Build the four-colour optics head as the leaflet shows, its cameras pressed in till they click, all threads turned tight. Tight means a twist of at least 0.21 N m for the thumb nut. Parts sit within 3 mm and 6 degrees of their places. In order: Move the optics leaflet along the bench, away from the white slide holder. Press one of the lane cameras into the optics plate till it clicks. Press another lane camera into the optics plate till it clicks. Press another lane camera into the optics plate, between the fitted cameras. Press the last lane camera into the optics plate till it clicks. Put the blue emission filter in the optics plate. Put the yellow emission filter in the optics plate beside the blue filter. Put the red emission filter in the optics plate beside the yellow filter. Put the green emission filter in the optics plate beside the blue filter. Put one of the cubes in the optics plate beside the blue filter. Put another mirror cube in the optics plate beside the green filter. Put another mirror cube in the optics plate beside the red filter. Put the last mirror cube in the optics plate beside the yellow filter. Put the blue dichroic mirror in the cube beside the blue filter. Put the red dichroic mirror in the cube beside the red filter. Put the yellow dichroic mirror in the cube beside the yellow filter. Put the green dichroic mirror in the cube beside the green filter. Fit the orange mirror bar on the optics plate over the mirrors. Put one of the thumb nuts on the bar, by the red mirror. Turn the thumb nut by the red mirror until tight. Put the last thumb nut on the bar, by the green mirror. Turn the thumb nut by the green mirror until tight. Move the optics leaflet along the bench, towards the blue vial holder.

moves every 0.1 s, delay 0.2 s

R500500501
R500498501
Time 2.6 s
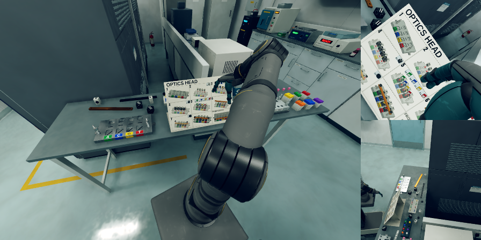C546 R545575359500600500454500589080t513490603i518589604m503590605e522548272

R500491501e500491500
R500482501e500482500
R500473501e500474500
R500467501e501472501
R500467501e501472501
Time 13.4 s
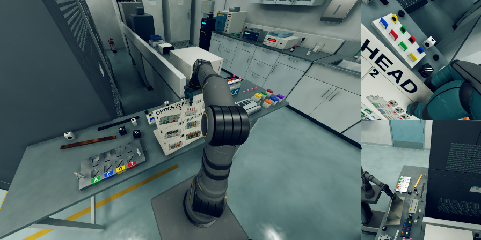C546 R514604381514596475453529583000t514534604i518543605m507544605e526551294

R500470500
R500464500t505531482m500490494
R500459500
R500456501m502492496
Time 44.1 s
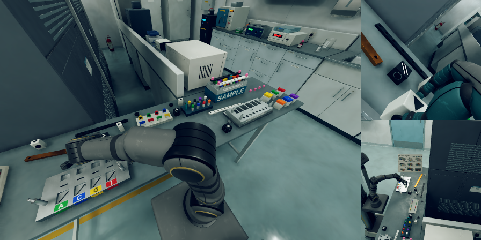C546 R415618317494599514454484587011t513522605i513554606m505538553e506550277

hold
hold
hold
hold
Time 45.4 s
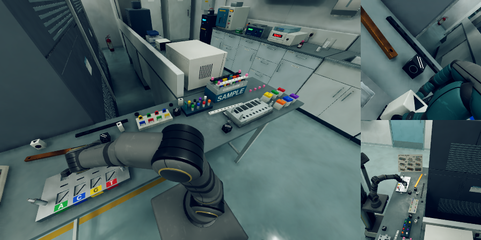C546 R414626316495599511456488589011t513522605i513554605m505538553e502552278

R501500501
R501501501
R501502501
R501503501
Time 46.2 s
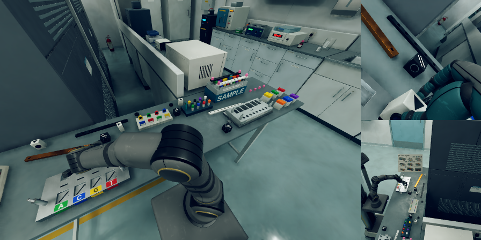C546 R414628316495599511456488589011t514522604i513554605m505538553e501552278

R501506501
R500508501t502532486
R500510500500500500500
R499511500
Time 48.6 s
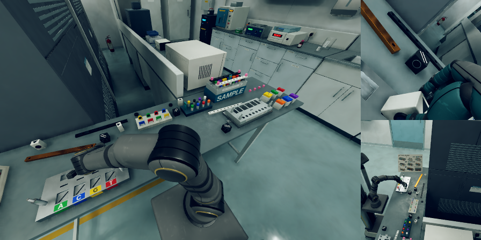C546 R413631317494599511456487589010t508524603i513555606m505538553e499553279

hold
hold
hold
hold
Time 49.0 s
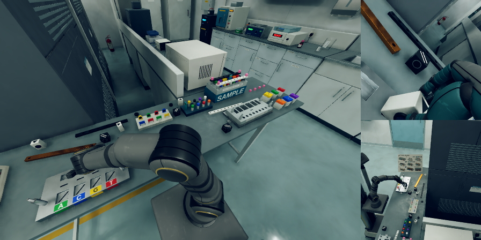C546 R414630317495599511456488589010t509523604i513555606m505538553e500552278

R498503500
R498506500
R498508500
R498510500
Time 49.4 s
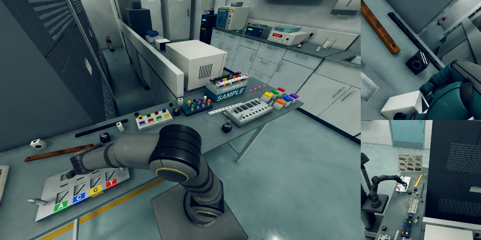C546 R414630317495599511456487589010t509524604i513555606m505538553e500552278

R497512501
R497514500
R497516500
R497518500
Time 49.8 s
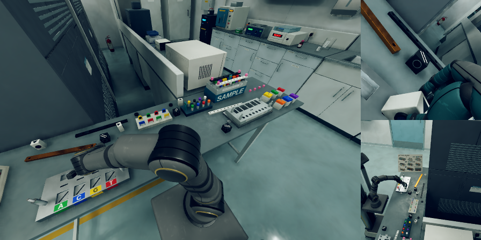C546 R414631317494599511456487589010t508524603i513555606m505538553e499553279

R496520500
R497501501500500500500
R497501501500500499500
hold
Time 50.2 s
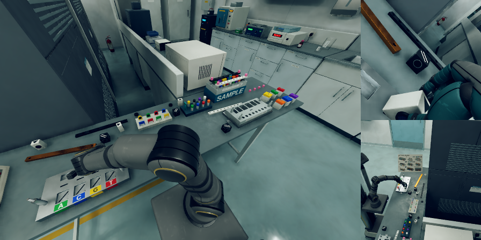C546 R413631317494599511456487589009t507525603i513556606m505538553e498553279

hold
hold
hold
R497498501500499500500
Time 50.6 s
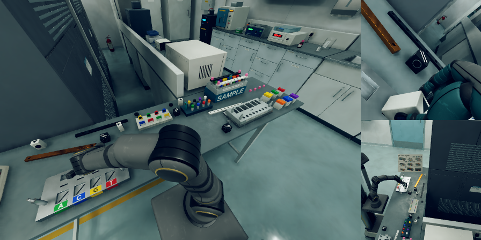C546 R414631317495599511456488589010t508524603i513556606m505538553e500552278

R497495500
R497494500501499498500
R497495500502500495500
R497496500505500491500
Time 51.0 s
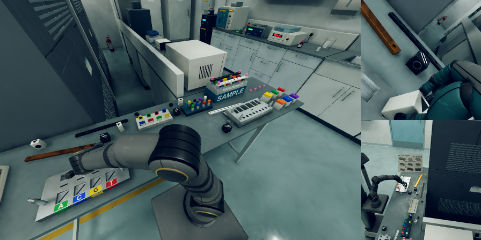C546 R414630316496599511456488589010t509524604i514555606m505538553e500552278

R495497499507501487500
R495498498508501484500
R494499498509501483500
R496500498508501484500
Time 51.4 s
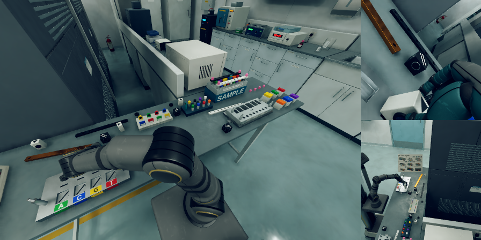C546 R413628316511598519455488588010t510523604i514555606m505538553e495555278

R497500499506501488500
R498500499504500492500
hold
R500499500501500499500
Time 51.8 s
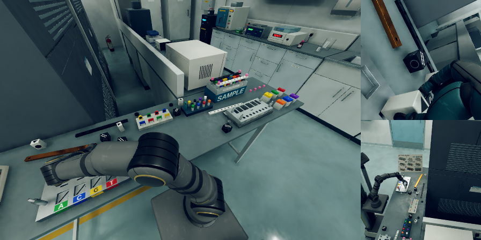C546 R412628315524594526454488588010t510523604i514555606m505538553e489558278

R501499501
hold
Rt505531487i505468484
hold
hold
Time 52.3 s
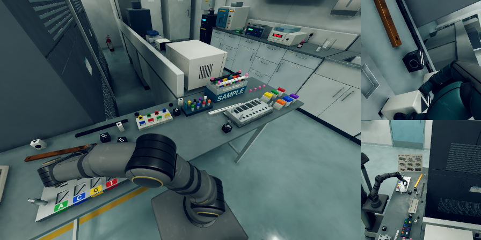C546 R412628315524593526454488588010t509523604i514555606m505538553e488558277

R503499502497502503500
R505499503495503505500
R505501503495503505500
R503502502
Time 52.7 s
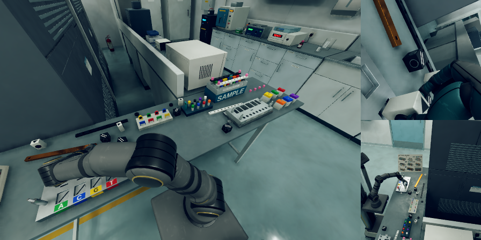C546 R413628316522595523456489589010t507523603i513555606m505538553e489558278

R501504501
R501504501
R501505501
R501506501
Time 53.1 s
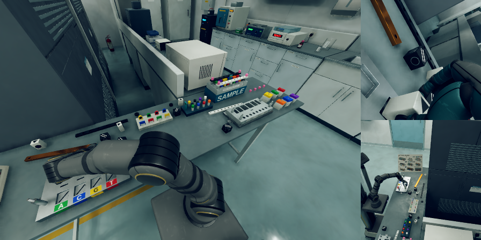C546 R413630316520596521457490590010t507523603i513555606m505538553e490557278

R501508501
R502509501
R502510502
R503512502
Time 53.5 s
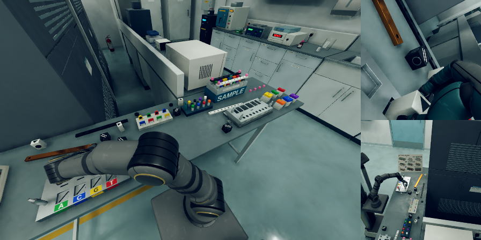C546 R412630316520596521457489590010t507524603i513555606m505538553e489558278

R503513503
R501499502500500500500
Rt509529488
hold
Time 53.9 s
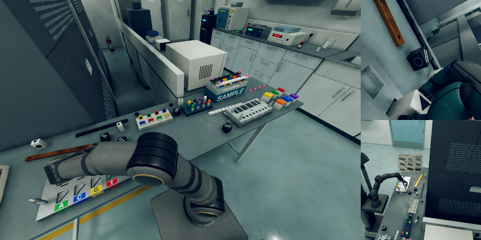C546 R412631315520596521457489590010t507524603i513555606m505538553e489558278

hold
R500501501
hold
hold
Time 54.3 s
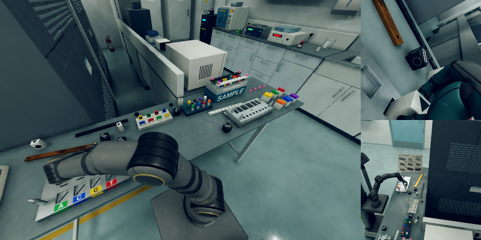C546 R412630315520596521457489590010t508524603i513555606m505538553e489558278

R501498502
R501494502500500501500
R502493502498501503500
R502494502497501506500
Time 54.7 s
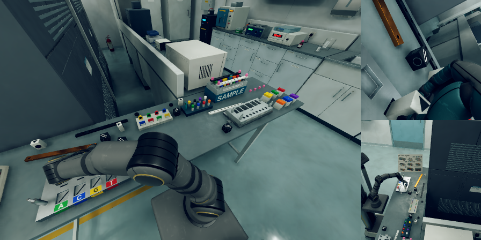C546 R412629315520596521457489590010t508523604i513555606m505538553e489558278

R503496502495502509500t507531487
R503497502494503512500
R503497502494503512500
R503497502495503510500
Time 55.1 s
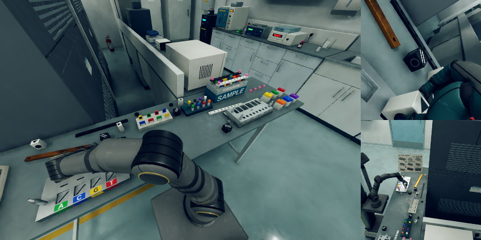C546 R412629316512598516460490591010t509523604i513555606m505538553e493556278

R502498502497502507500
hold
hold
hold
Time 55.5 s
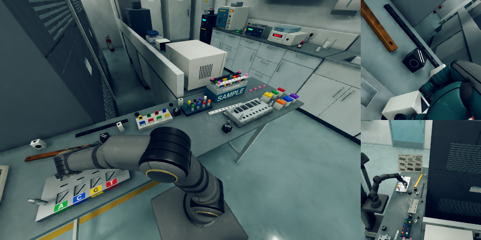C546 R413628316503599511463491592010t509523604i513555606m505538553e496554278

R501499501501499498500t506531487
R501499500502499495500
R500499500503499491500
R500498500504498489500
R500499500504498490500
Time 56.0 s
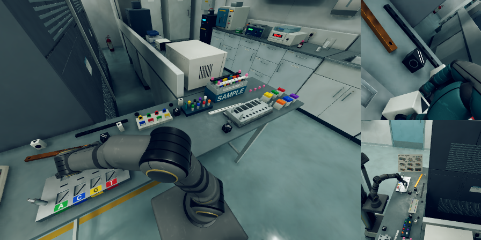C546 R413628316507599513462490592010t507523603i513555606m505538553e495555278

R500499500503499492500
R500499500502499495500
R501499501501500497500
R501499501
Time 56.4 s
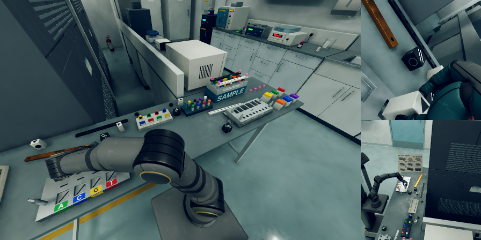C546 R413628316516597517460491591010t507523603i513555606m505538553e492556278

hold
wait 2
R500500501500502501500
R500501501500504502500
R500502501
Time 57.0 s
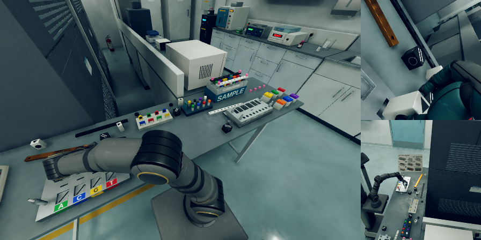C546 R413628316518597518460491591010t507523603i513555606m505538553e491557278

R501503501
R501503501
R501503501
R501503501
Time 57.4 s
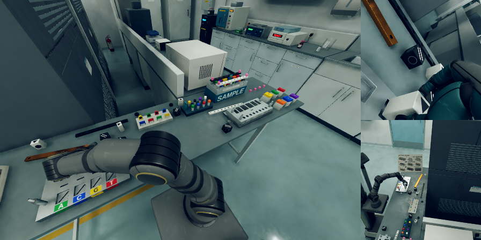C546 R413629316517597517463490592010t507523603i513555606m505538553e490557278

R501504501
R501505501
R500506501
R500506501
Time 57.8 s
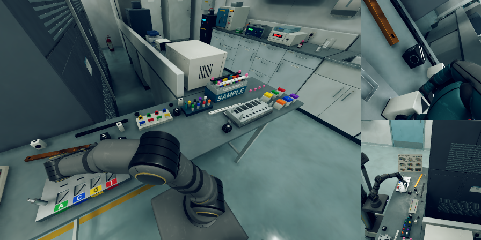C546 R413630316517597517463490592010t507523603i513555606m505538553e490557278

R500506501
R501506501
R501507501
R501509501
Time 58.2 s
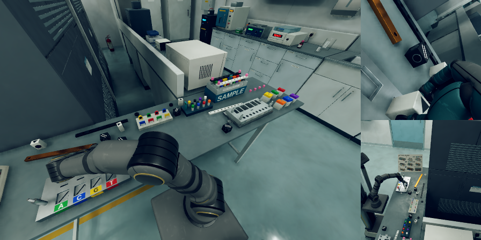C546 R412632316517597517463490592010t507524603i513555606m505538553e489558278

R501511501
R501513501
R501514502
R500500502
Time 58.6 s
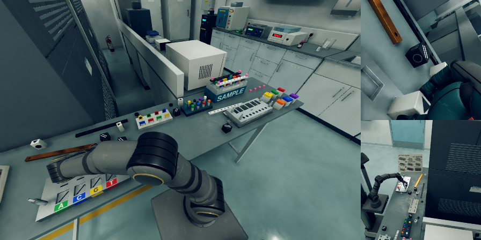C546 R412632316517597518463489592010t506524603i513555606m505538553e488558279

hold
hold
hold
hold
